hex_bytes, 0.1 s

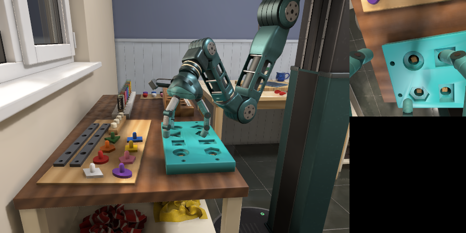R 19 245 639, -10 98 -14, 57 17 81, 114, tips 0 -67 153, 55 32 153, -56 33 153. Base. Camera 1154, 0 31 95, 100 -1 0

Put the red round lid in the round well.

80080080080080080056880082C8007D47E78008277EA800800800800
